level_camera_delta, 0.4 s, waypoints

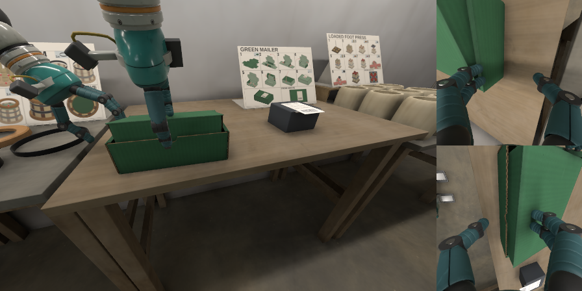R -101 107 257, -6 95 30, -29 -31 91, 70, tips 0 -44 146, 12 44 146, -12 43 147. L -289 148 337, 46 88 11, -86 47 -19, 82, tips 0 50 146, 12 -50 146, -12 -48 147. Base. Head -15 31. Camera 995, 0 51 86, 100 0 0

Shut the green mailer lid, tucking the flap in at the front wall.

R504529494500500500498t500500500i500496500m500499500 L500510499499500503486t500500500i500509501m500499500 B500500500 E501500
